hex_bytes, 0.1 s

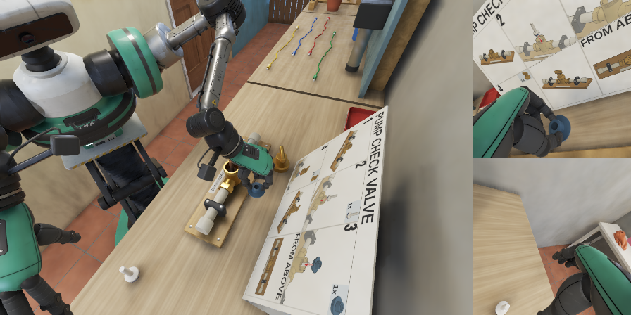R -276 349 76, 0 100 0, 32 0 -95, 96, tips 15 -12 123, 21 106 124, 4 106 125, -13 107 122, -28 104 102. L 26 470 300, 0 100 0, -99 0 11, 8, tips 15 -30 125, 15 -64 126, 6 -44 67, -10 -41 59, -21 -40 54. Base. Camera 1396, -4 76 65, 100 5 0

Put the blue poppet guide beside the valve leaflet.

8008008008008008000008008008008008008008008008008008008008008008008277D687D800800800FFF80D7F17F380D80F7FF8008007F28007F37EA800800800800800800
